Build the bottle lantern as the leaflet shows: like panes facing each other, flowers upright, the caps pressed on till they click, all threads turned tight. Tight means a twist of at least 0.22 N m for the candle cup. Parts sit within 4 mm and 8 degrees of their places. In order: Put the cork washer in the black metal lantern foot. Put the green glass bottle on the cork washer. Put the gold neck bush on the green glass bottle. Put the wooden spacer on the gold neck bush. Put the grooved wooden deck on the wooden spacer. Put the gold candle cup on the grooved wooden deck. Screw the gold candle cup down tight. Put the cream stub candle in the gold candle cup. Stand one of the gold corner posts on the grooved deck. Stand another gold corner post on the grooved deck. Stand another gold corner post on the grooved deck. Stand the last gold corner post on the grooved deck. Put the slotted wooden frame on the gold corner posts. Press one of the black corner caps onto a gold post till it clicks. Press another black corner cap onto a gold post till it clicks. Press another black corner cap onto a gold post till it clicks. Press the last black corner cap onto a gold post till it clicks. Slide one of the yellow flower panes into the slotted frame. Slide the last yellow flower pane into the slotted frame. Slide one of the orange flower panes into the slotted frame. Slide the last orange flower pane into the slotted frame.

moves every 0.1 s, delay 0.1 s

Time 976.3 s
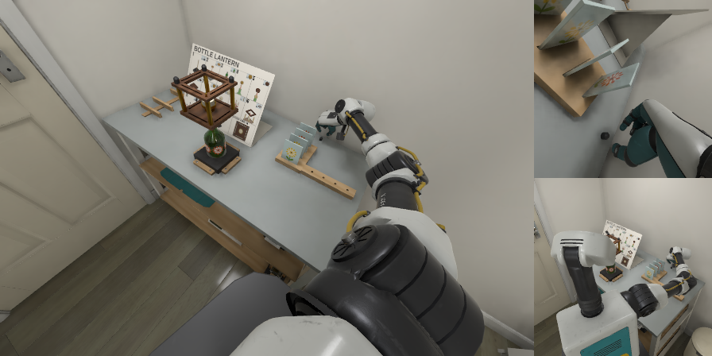C553 R580638422523591535416500555014t515526625i515567625m506544574r490541566l479539560e585583314 E459546

R500508499
R500516500
R499522500
R500520500
R501514499
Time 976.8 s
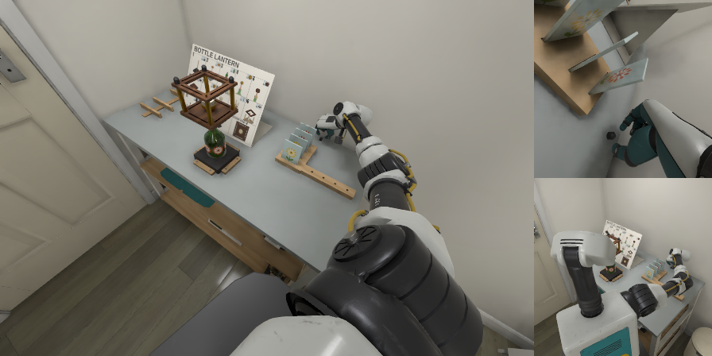C553 R580644423523591535416500555014t515526625i515567625m506544574r490541566l479539560e580587316 E459546

R500507498
hold
hold
hold
R499501497
R498502496t501500499
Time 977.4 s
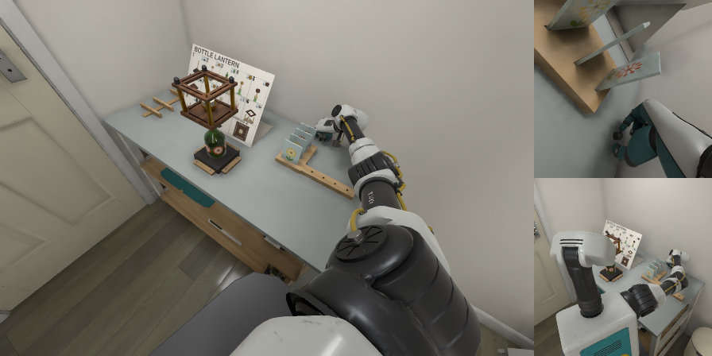C553 R581648424523591535416500555014t514526625i515567625m506544574r490541566l479539560e576588318 E459546

R498503496
hold
Rt502500500i500502501
Ri500500501
R499502496t501508499i501493499m500500498r500500499l500500499
R499501496t502515497i502487496m500500497r500500497l500500497
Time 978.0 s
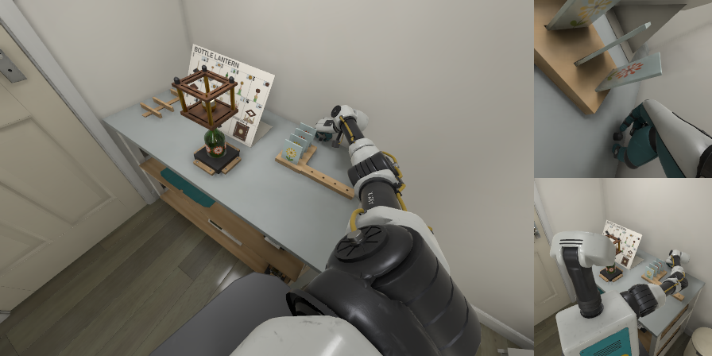C553 R580648424523590536416500555014t514526624i515566625m506544574r490541566l479539560e576588318 E459546

R500500497t501512498i502490497m500500497l501500497
R500499496t501503500i501496499m500500497r500500497
R500498494t500494501i499504501m500500497r500500497l501501498
R499499493t500494501m500500497
Rm500499500r500501500
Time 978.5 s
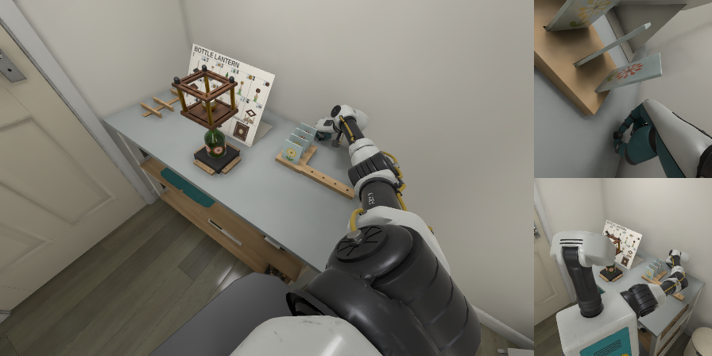C553 R580648424523591536416500555003t515534623i516560624m506544570r490540562l479539557e577588317 E459546

Ri500504501m500500502r500500502l500500501
R499499496t501498501m500500503l500499502
Rr500500502l500499502
Rm500500502
Rl500500501
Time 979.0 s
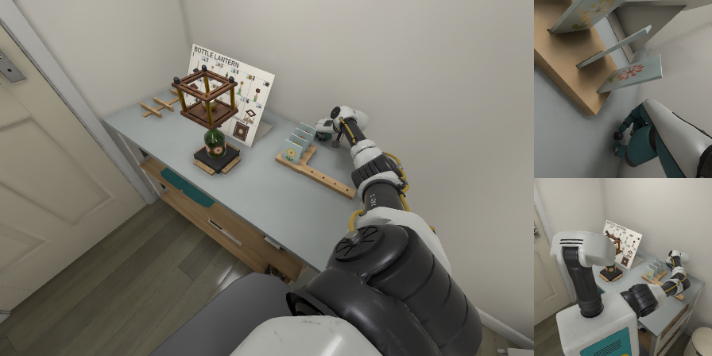C553 R580648423523591536416500555010t515529624i516564625m506543571r490540563l479539557e579588316 E459546

Rt501503500i500497500
Rt501507499i501493499m500500499l500500499
Rt501511497i501489497m500500497r499500497l500500498
Rt501510497i501489497
Rt501508498m500500497l501501498
Rm500500497r500500497l501501498
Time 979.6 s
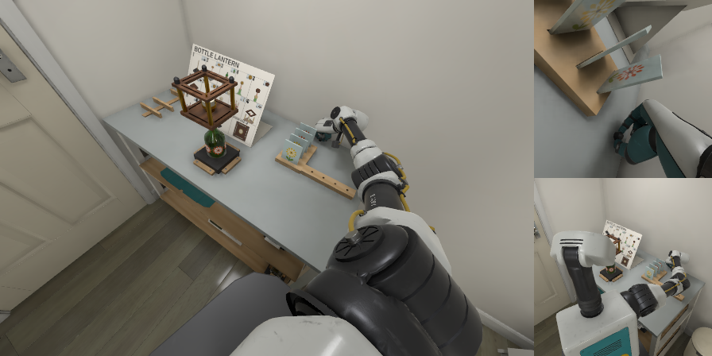C553 R580648423523591536416500555002t515534623i516559624m507543570r490541562l479539556e578589316 E459546

R500499496t501508498m500500497l501501498
R500499491i501491498m500500497r500501497l500500498
R500499485
R499499480t501509497m500500497r500501498l500500498
R499499480500500500500i502490497m500501498r500501498l500501498
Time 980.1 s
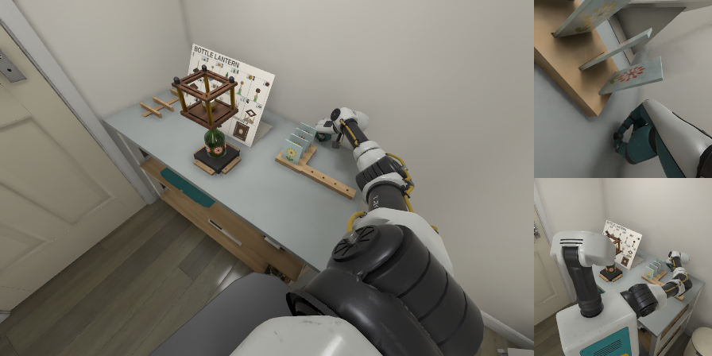C553 R580648422523591536416500555002t515534624i516559625m507544566r490541558l479540553e583588314 E459546

R498499484
R498499489
hold
hold
hold
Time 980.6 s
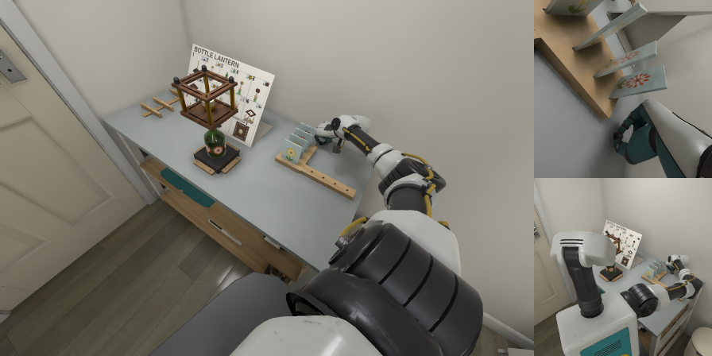C553 R579648416523590536416500555002t515534623i516559625m507544563r490542556l478541551e591583309 E459546

Rt501505499i501495498
Rt500501500i500501500
Rt500498500i500502500
Rt500496500i500504500
Rt500494500i499507500m500500502r500499502l500499501
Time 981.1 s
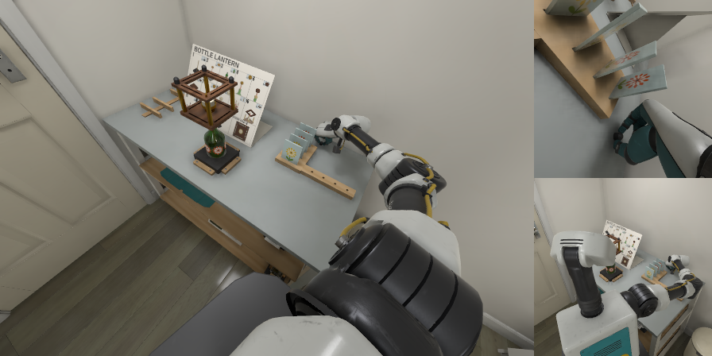C553 R579648416523590536416500555005t515532624i516560625m507545563r490542556l478541551e591583309 E459546

Rt500494500i499509500m500499505r500497503l500499504
R499499497t500497501i499509501m500499504r500499506l500499503
Ri499507501m500498505r500499504l501499505
Rt501499501m500498504r500500503l501499504
Rr500500502l501499504
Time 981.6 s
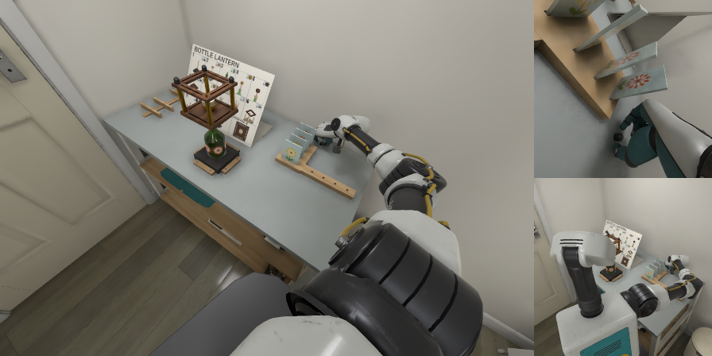C553 R579648416523590536416500555014t514527624i515569625m507543569r490540562l478539556e592583309 E459546

R500492498m500500502r500500502
R499481497i500500501r500500502
R497469497i500498500m499501502r500500502
R494465495i500496500
R492470494
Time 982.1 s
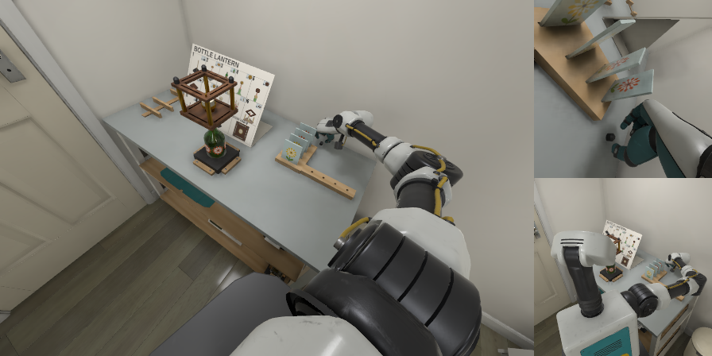C553 R579643415523590536416500555015t515526625i515571626m507542572r490540565l479539559e594576309 E459546

R494481494m500501501r500500501
R496490495m500501501e498474506
Re498489503
hold
hold
